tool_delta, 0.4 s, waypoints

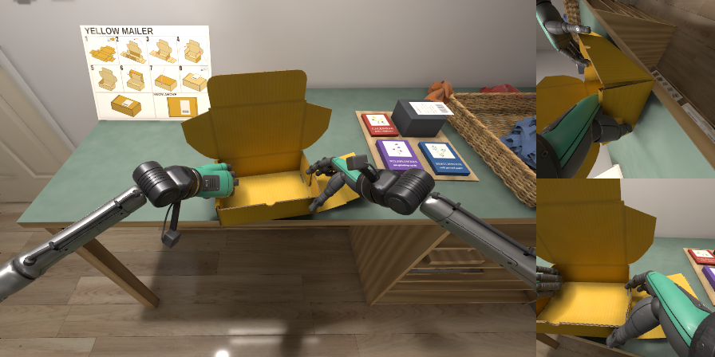R 106 438 380, -63 77 11, 7 -8 99, 96, tips 15 -11 123, 19 95 126, 4 107 125, -13 106 122, -28 102 103. L -134 470 408, -24 70 67, -97 -17 -17, 4, tips 14 -47 124, 22 -67 124, 4 -66 124, -13 -65 121, -27 -68 109. Base. Head 0 41. Camera 1319, 0 73 68, 100 0 0

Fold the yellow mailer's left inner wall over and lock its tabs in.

R495500505503500502499t501500500i496507498m505487502r500500500l500501499 L508500499505502501496t505470484i499511496m500503499r500501500l500501500 B500500500
